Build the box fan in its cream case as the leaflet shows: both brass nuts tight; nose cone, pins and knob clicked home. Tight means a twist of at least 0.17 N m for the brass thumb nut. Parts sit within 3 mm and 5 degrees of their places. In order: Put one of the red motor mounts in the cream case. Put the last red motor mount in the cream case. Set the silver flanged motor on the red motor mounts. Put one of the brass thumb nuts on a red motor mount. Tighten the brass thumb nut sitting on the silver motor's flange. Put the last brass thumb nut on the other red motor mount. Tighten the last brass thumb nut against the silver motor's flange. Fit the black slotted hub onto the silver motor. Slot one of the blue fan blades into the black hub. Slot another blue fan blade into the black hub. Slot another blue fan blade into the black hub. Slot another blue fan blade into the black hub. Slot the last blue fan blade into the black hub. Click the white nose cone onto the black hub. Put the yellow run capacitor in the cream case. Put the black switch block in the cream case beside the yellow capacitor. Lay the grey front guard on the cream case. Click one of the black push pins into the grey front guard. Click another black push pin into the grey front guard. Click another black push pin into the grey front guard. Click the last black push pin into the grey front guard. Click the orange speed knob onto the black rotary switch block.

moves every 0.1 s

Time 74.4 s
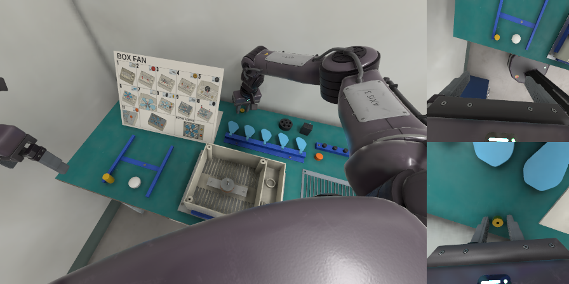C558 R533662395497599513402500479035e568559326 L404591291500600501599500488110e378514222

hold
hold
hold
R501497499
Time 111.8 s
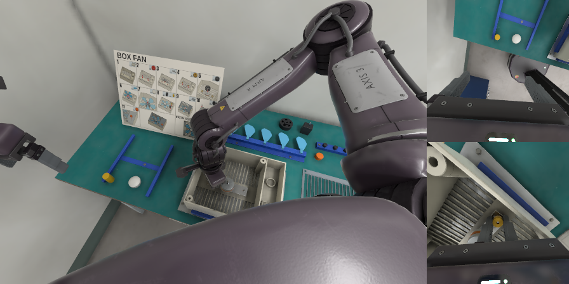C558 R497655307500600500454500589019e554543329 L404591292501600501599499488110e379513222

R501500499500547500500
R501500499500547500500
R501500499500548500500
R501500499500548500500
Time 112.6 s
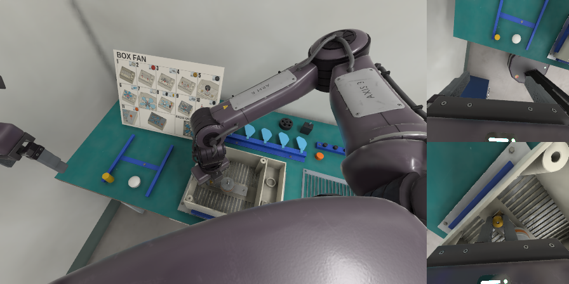C558 R497655307500600500588500548019e560554328 L404590292501600501599500488110e379513222

R501500499500534500500
R501500499500531500500
R501500499500530500500e501505499
R501499499500530500500
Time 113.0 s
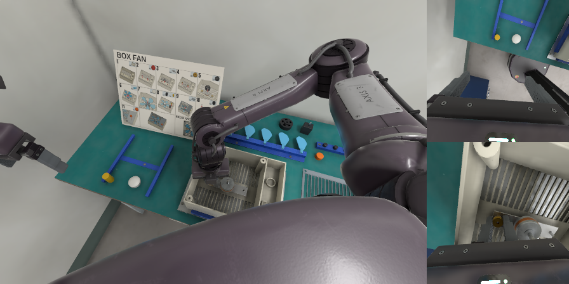C558 R497655307500600500600500500019e561557328 L404590292501600501599500488110e379513222

R501499499500530500500
R501499499500530501500
R501499499500530501500
R501499499500530500500e501502500
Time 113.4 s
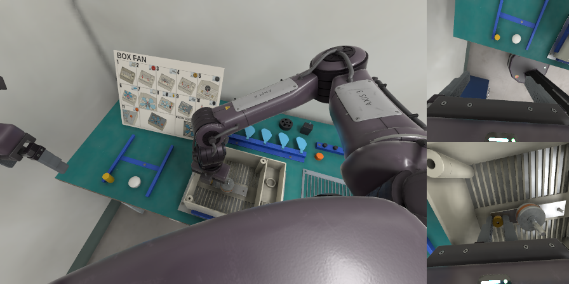C558 R497655307500600500590500456019e563560327 L404591292501600501599499488110e379513222

R501499499500531500500e498496501
R501499499500531500500e497495501
R500499499500531500500
R500499499500531501500
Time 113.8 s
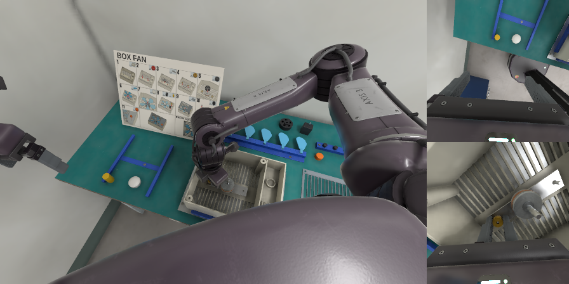C558 R497655307500600500561500421020e562559327 L404591292501600501599500488110e379513222

R501499499500532501500e504504499
R501499499500532500500e499497501
R501500499499532500500e496494501
R501500499499531500500
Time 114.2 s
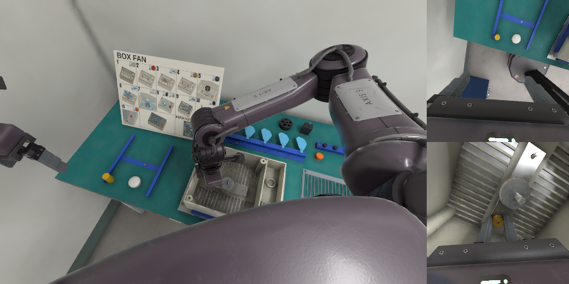C558 R497655307500600500518500402021e562559327 L404591292501600501599500488110e379513222

R502500499500528500500
R502500499500518500500
hold
hold
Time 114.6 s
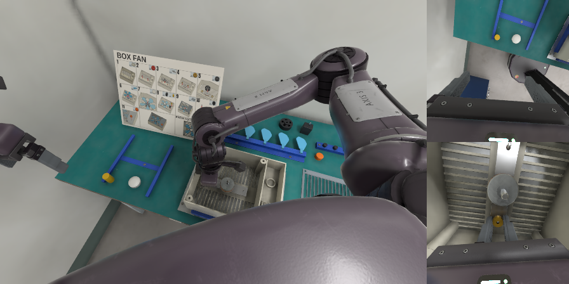C558 R497655307500600500491500400019e563560327 L404591292501600501599500488110e379513222

hold
hold
R501500499500510500500
R501500499500519500500e499500500
R501500499500523500500e497492502
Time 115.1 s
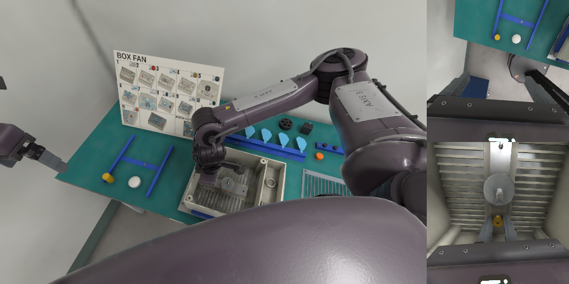C558 R497656307500600500478500402020e563560327 L404591292501600501599500488110e379513222

R501500499500525500500
R501499499500525500500e499500500
R501499499500522500500
R501499499500513500500
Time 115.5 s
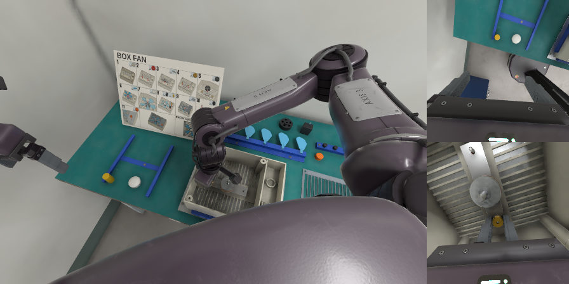C558 R497656307500600500446500416021e562559327 L404591292501600501599500488110e379513222

hold
hold
R501499499500501500510
hold
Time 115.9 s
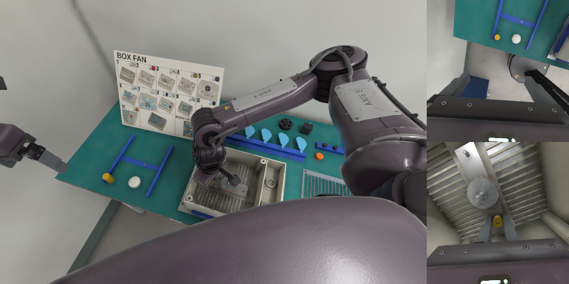C558 R497656307500600500442500418021e562560327 L404591292501600501599500488110e379513222

hold
hold
hold
hold
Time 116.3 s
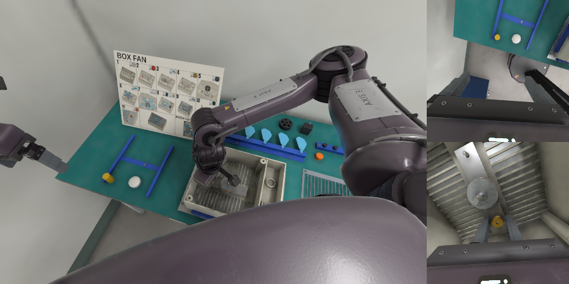C558 R497655307500600500442500419031e562560327 L404591292501600501599500488110e379513222

R500498500500499501500
R500488500500493501500e499485502
R501475499500486500500e496473503
R502462499500479500500e497460502
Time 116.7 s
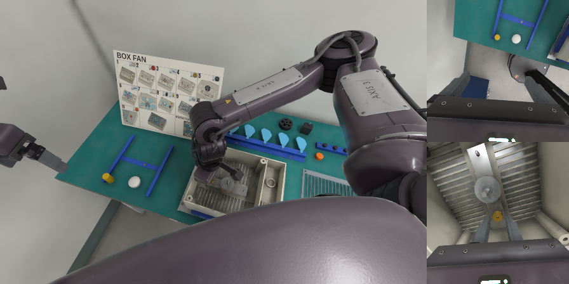C558 R497648307500600500455500411031e562553328 L404591292501600501599500488110e379513222

R504455501500473500500e504453499
R514459509500468500500e517462494
R527469516500465499500e532471490
R536482523500467500500e540480486
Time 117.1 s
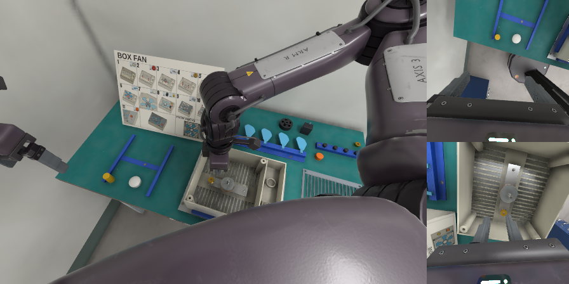C558 R505632312500600500503500400031e570536326 L404591292501600501599499488110e379513222

R541494527500471500500e544490483
R544499528500472500500
R543500528500472500503
R543500528500472499500
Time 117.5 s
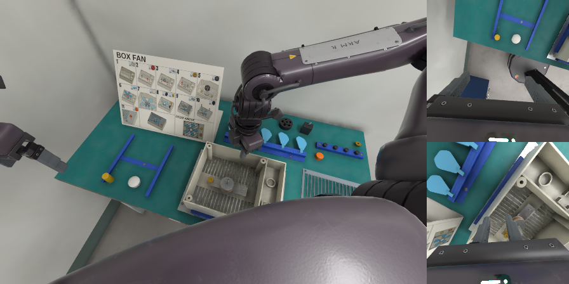C558 R524631325499600500545500411031e590534317 L404590292500600501599500488110e378513222

R543500529501472499500
R543500529501472500500e526503480
R543500528500472500500e523502481
R542499528501472500500e520503482
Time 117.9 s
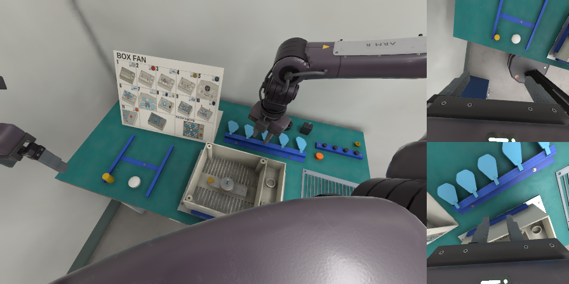C558 R543631338499600499578500437034e603536307 L404591292501600501599500488110e378513222

R541499527501473500500
R535499523501477499500
R527500517500482499500
R518499512500487500500
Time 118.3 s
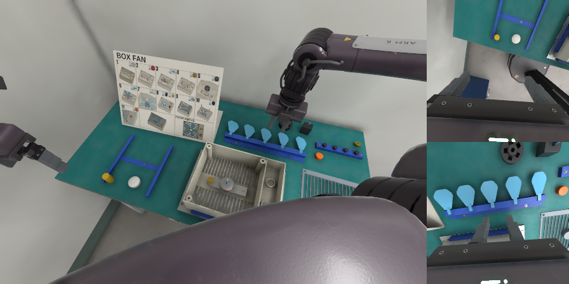C558 R557631348499600499594500465034e608538301 L404591292500600501599500488110e378513222

R511499507501492500500
R505499502
hold
R500499499
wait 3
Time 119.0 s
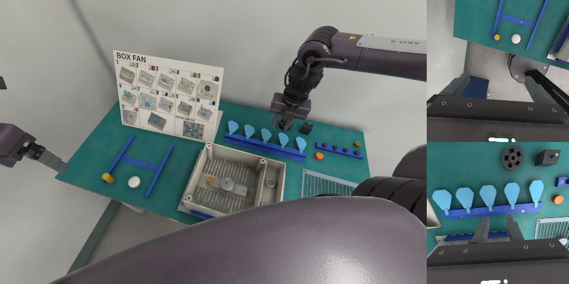C558 R559631349499600500595501469034e609538300 L404591292500600501599500488110e378513222

hold
R499500499500499500500
hold
R499499499
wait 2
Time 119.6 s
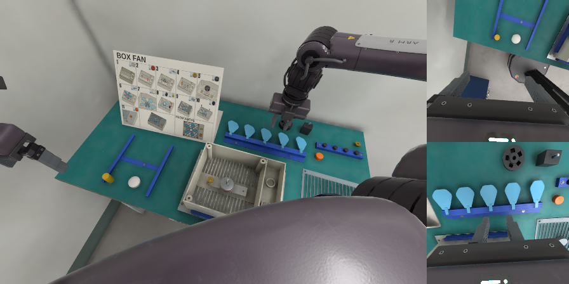C558 R559631349500600500595500470034e609538301 L404591292500600501599500488110e378513222

B498497495
B493490481
B487480464
B482473451
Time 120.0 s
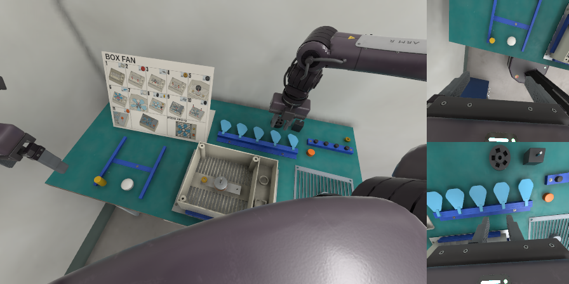C558 R560631349500600500595500470034e612538300 L405591291501600501599499488110e381513221

B480470446
B482473451
B487480464
R494498499500500499500 B494491483
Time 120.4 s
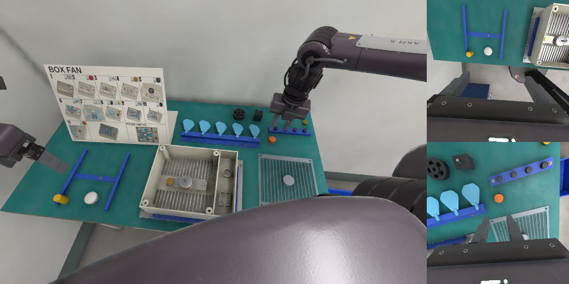C558 R558632349499600500595501470034e608538299 L403590291500600501599501488110e377513223

hold
hold
hold
hold
